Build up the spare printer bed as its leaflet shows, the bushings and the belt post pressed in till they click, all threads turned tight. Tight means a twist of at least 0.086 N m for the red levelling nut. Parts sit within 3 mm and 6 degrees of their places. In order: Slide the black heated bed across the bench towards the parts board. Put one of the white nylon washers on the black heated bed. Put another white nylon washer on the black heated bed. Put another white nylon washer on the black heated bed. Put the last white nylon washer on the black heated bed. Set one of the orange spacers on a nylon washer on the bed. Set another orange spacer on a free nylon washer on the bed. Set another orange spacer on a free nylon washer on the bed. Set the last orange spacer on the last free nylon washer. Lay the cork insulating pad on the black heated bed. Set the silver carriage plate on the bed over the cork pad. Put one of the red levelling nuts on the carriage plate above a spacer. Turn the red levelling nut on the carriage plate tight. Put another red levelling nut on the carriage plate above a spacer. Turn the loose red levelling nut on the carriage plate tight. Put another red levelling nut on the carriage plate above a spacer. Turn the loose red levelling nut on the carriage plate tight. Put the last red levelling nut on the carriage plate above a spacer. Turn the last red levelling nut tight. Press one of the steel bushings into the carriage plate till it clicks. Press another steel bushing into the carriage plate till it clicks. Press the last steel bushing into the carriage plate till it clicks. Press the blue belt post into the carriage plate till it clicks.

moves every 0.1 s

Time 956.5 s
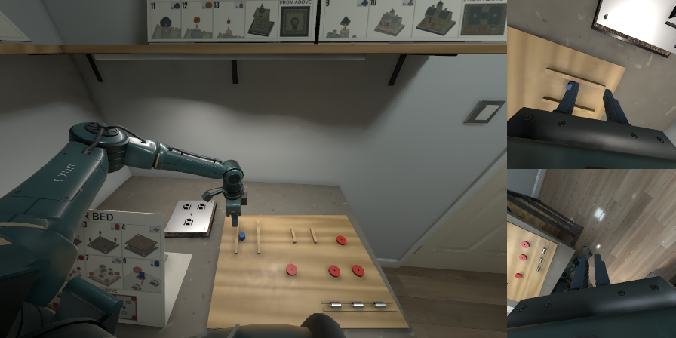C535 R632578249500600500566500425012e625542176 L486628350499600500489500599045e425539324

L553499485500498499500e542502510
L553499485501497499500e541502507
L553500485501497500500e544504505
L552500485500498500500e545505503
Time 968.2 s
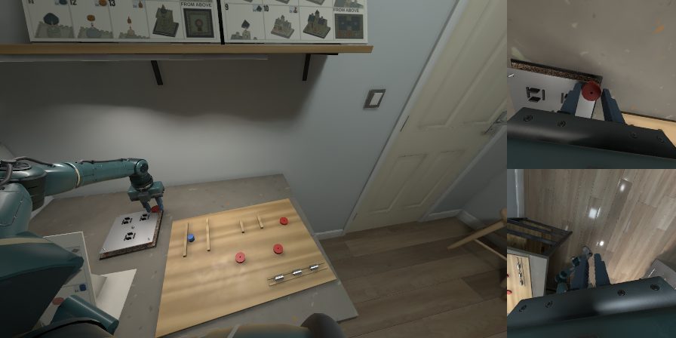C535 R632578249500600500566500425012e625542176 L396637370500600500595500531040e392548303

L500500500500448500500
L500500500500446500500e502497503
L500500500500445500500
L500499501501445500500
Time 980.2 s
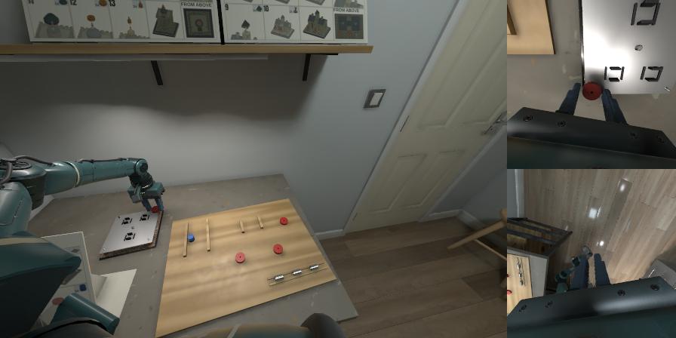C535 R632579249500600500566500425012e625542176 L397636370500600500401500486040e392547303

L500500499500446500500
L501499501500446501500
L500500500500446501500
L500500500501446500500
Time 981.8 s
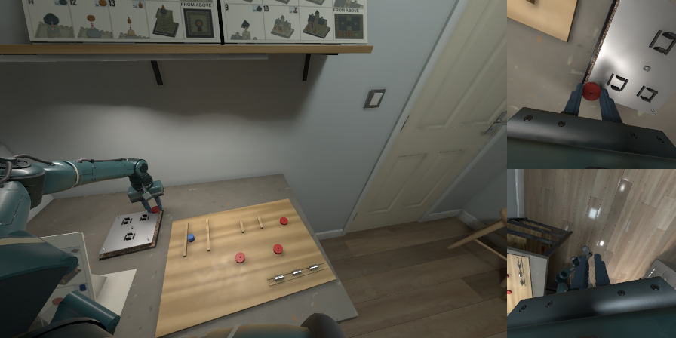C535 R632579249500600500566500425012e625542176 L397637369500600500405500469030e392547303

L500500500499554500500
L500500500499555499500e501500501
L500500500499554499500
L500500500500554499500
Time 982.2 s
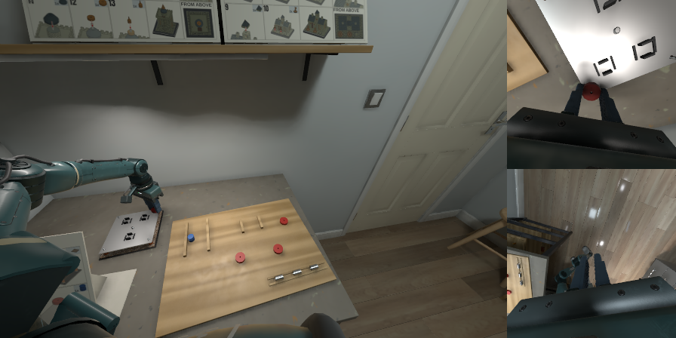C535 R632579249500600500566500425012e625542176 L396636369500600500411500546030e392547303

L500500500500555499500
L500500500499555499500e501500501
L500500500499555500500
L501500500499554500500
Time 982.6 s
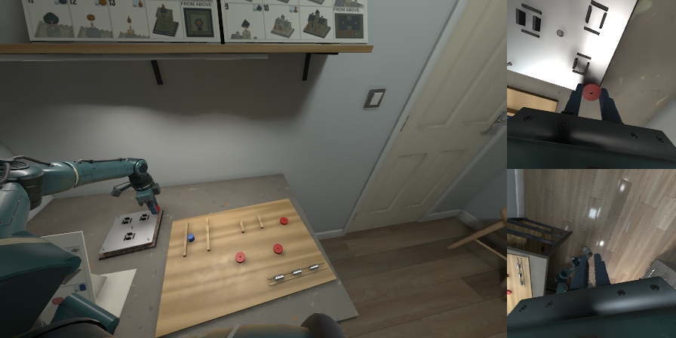C535 R632578249500600500566500425012e625542176 L396636369500600500472499596030e392547302

L501500500499554500500
L500500500499555500500e501501501
L500500499499555500500
L500500499499555500500
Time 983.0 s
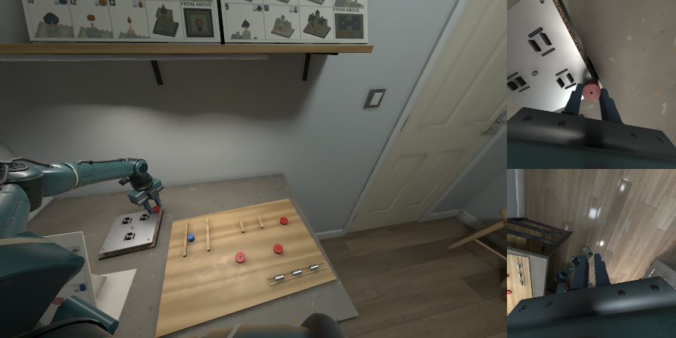C535 R632578249500600500566500425012e625542176 L397636369500600501549499587030e392548302

L500500499499554500500e501500502
L500500499499554500500
L500500499499551500500
L500500499499532500500
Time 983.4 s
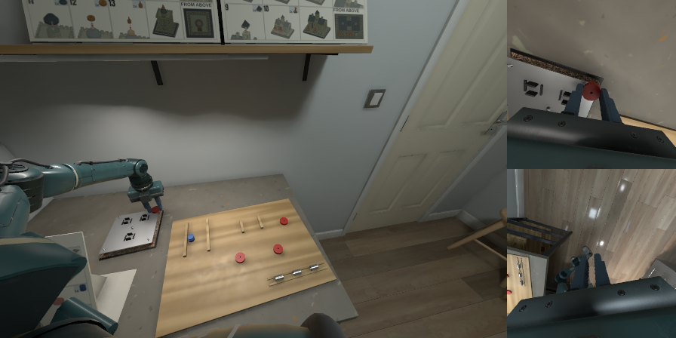C535 R632579249500600500566500425012e625542176 L397637369500600501596500528030e392548302

L500500499499512500500
hold
hold
L500500499499497500510
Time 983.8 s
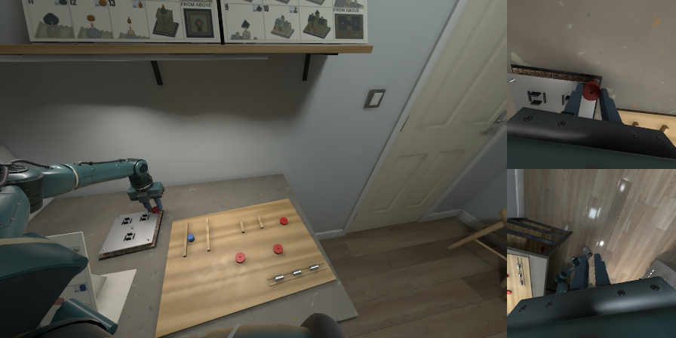C535 R632579249500600500566500425012e625542176 L397637369500600501599500517030e391549302

L500500499499478500500
L500499500500457500500
L500499501500448500500e501497501
L500500500500446501500
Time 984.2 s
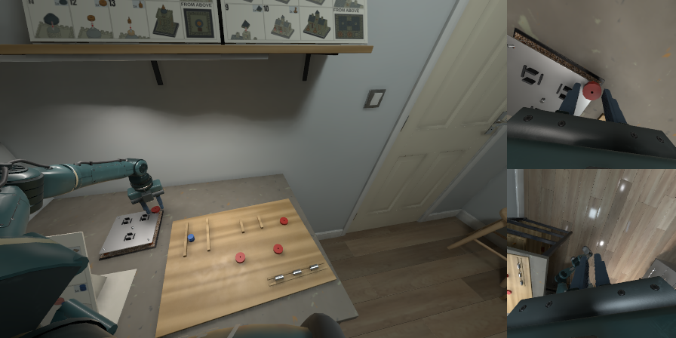C535 R632579249500600500566500425012e625542176 L396637369500600500578500563040e392548302

L501500501500445501500
L501500500500446500500
L500500500501446500500e500496501
L499500500500446501500
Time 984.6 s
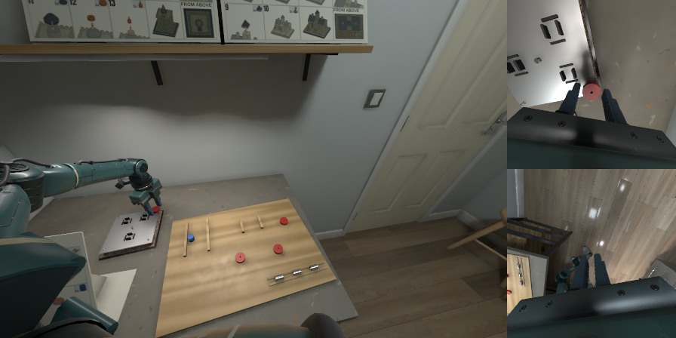C535 R632579249500600500566500425012e625542176 L397637369500600500509500600040e392548302

L500499500500446500500
L500500500500446500500
L500500500500446500500
L500500500500445501500
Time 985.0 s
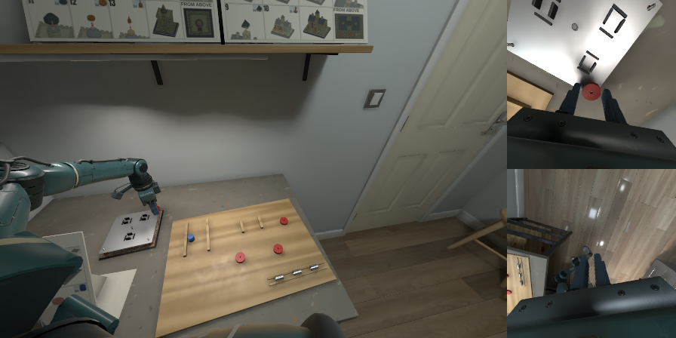C535 R632578249500600500566500425012e626542176 L397636369500600500435500576040e392547302

L500500499500445501500e501496502
L500500499500446500500
L501499500501446500500
L500500500500446500500
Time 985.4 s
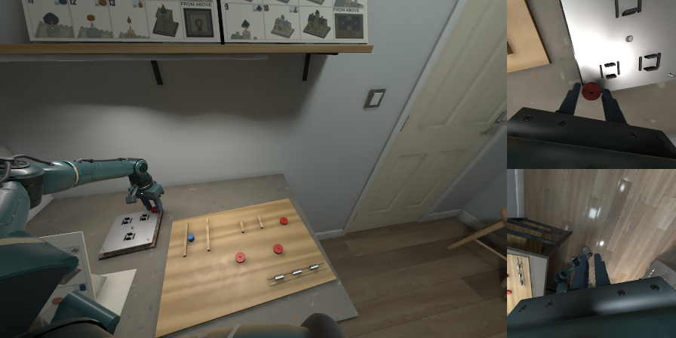C535 R632578249500600500566500425012e625542176 L397636369500600500400500506040e392546303

L500500500500446500500
L500500500500446500500e501497501
L500500500500446501500
L500500501500446501500
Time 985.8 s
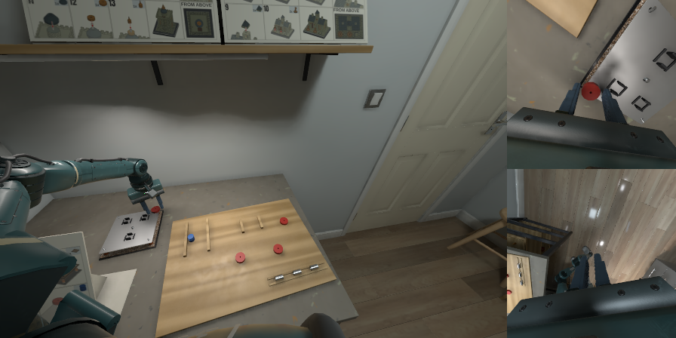C535 R632578249500600500566500425012e625542176 L397636369500600500419500441040e392546303

L500501500500446500500
L500500500501446500500e500497501
L500500499501445501500
L500499500500453500484
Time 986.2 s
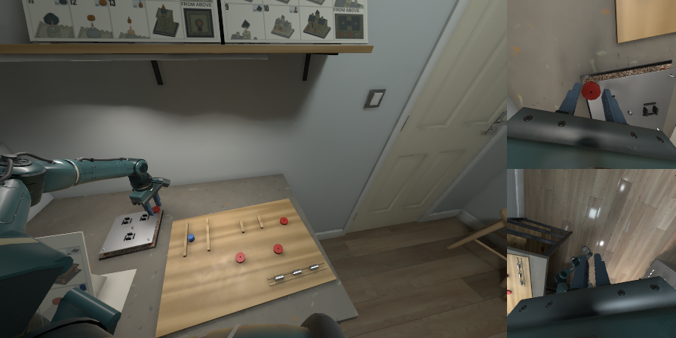C535 R632578249500600500566500425012e625542176 L397636369500600500496500400040e393545303

L500500500500490500500
L500500500500530500500
L500501499500550500500
L500501499499554500500e500500499
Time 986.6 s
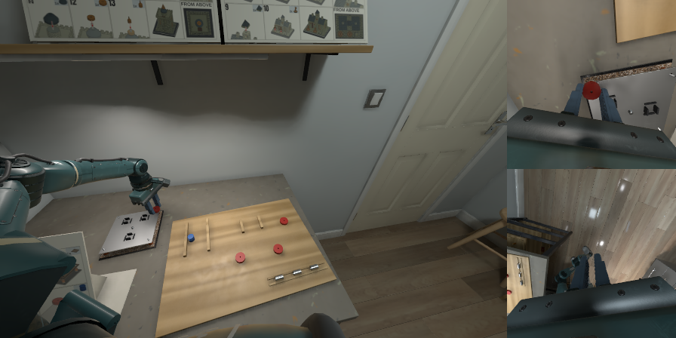C535 R632578249500600500566500425012e625542176 L397636369500600500484500401030e392546303

L500501499499555500492
L500501499499555499500
L500500499499554499500e500501500
L500500499499554500500
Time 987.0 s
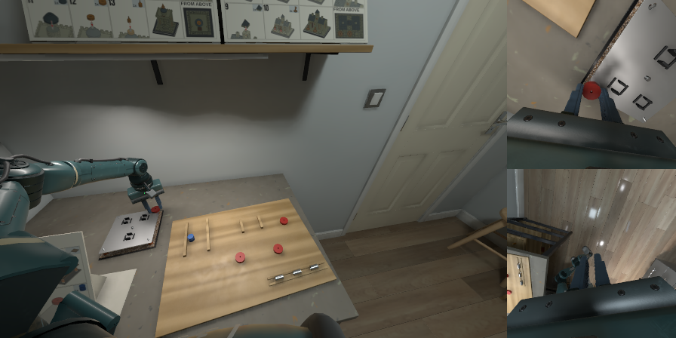C535 R632578249500600500566500425012e625542176 L397636369500600500413500451030e392546303

L500500499500555500500
L500501500500555500500e500501500
L499501500499555500500
L499500500499554500500
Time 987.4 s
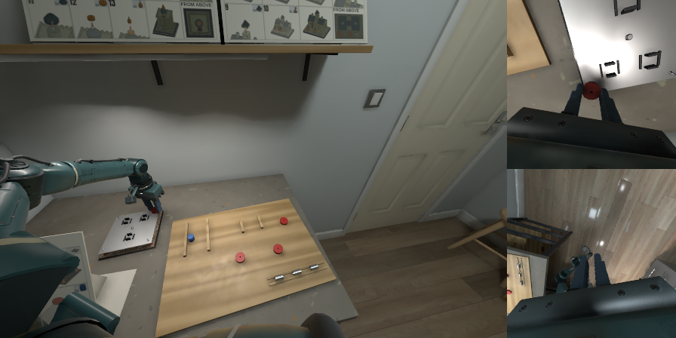C535 R632578249500600500566500425012e625542176 L397636369500600500404500529030e392547303

L499501500500554500500
L499501500500554500500e500500501
L499501500499555500500
L499500500499555500500
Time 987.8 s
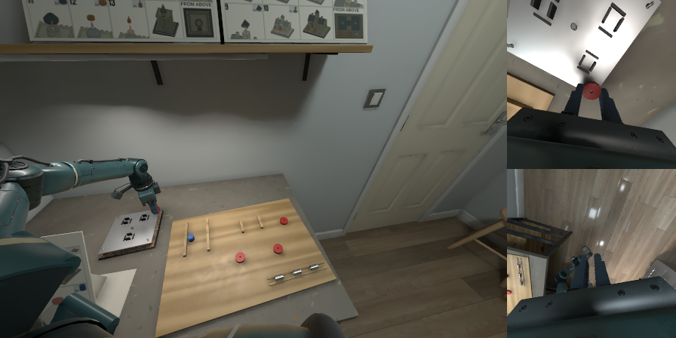C535 R632578249500600500566500425012e625542176 L397636369500600500454500589030e392547302

L499501500499554499500
L500501500499555499500e501500500
L500501500499555500500
L500501500500554500500
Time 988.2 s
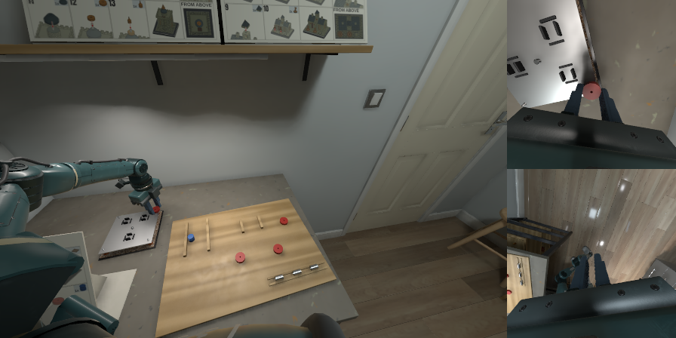C535 R632578249500600500566500425012e625542176 L397636369500600500531500595030e392548302

L500501500500555500500
L500501500499555500500e501499500
L500501500499554500500
L500501500499550500500
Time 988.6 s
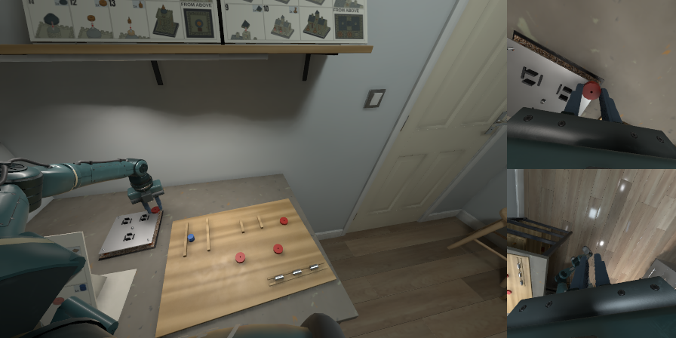C535 R632579249500600500566500425012e625542176 L397636369500600500590500544030e391548302

L500500500500532500500
L500500500500512500500
hold
hold
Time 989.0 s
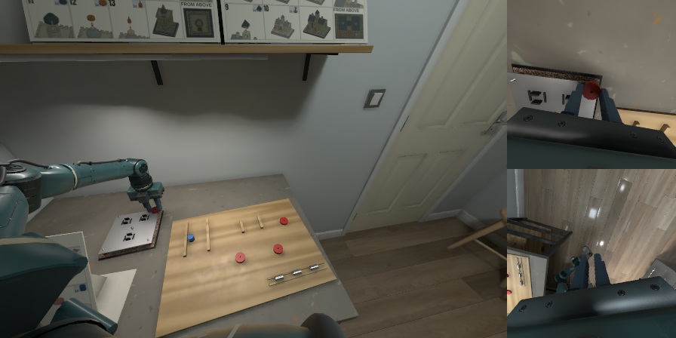C535 R632578249500600500566500425012e625542176 L397636369500600500599500517030e391548302

L500500501500478500510
L500500501500456500500e502498503
L500500501500446500500
L500500500500445500500
